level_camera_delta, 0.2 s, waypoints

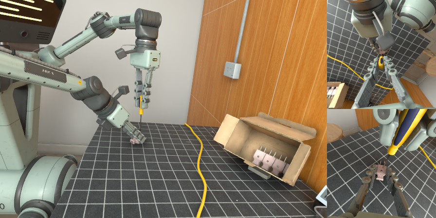R -60 289 627, 49 71 51, 73 0 -69, 28. L -52 173 633, 0 100 0, -73 0 68, 14. Camera 314, 3 29 96, 99 -10 0

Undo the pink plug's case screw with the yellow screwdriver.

R500501500500500500472 L499501499500550500486
